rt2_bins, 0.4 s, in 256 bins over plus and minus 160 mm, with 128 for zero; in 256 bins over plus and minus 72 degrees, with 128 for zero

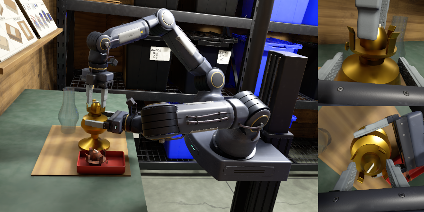R 554 -30 188, 0 0 -100, -81 59 0, 54. L 560 -32 123, 94 -35 -3, -35 -94 0, 99. Camera 526 1060 561, -18 -93 -32, -98 15 11

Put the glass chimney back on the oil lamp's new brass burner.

0 128 128 148 128 128 155 130 128 128 128 128 128 128 48
